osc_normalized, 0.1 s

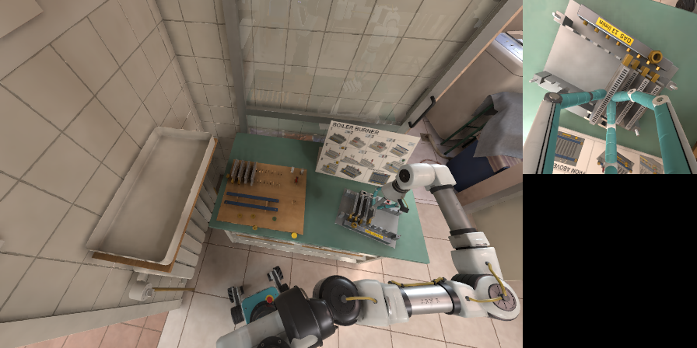R 275 -650 112, -2 -2 -100, 73 69 -2, 6, tips 0 -12 199, 5 6 197, -5 6 197. Base. Camera 157 -37 990, 47 -18 -86, -36 -93 -1

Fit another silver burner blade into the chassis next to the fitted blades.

[-0.003, 0.003, -0.028, 0.011, 0.004, 0.000, 1.00, 0.000, 0.011, -0.007, -0.006, -0.006, -0.006, 0.012, -0.006, -0.006, 0.000, 0.000, 0.000]
